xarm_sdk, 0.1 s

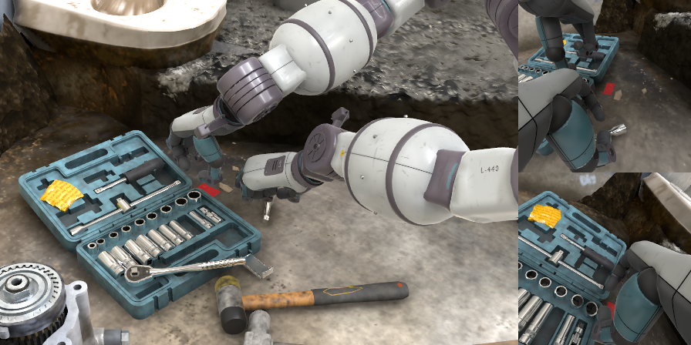R 728 -145 81, 1 -1 -100, 63 -77 1, 16, tips 24 33 133, 25 84 135, 9 54 93. L 588 -129 40, -10 -43 -90, -98 21 1, 7, tips 24 -38 133, 27 -78 135, 8 -54 93. Camera 699 934 856, -7 -81 -58, -100 6 3
right.set_servo_cartesian([728.2, -145.3, 81.4, 179.2, 0.1, 39.4])
right.set_gripper_position(113)
right.move_thumb(24.1, 32.7, 133.1)
right.move_index(25.4, 83.8, 135.2)
right.move_middle(8.6, 54.0, 92.7)
left.set_servo_cartesian([587.6, -128.8, 39.8, 179.6, -26.1, -101.9])
left.set_gripper_position(51)
left.move_thumb(24.3, -38.3, 132.9)
left.move_index(26.6, -77.7, 135.3)
left.move_middle(8.5, -54.0, 93.2)

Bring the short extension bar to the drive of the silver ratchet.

right.set_servo_cartesian([728.1, -145.0, 81.4, 179.2, 0.1, 39.4])
right.set_gripper_position(116)
right.move_thumb(24.1, 32.2, 133.1)
right.move_index(25.9, 83.0, 135.2)
left.set_servo_cartesian([589.4, -131.3, 34.0, 179.7, -26.2, -101.8])
left.set_gripper_position(49)
left.move_thumb(24.3, -38.4, 132.7)
left.move_index(26.1, -77.0, 135.1)
left.move_middle(8.4, -53.7, 92.7)
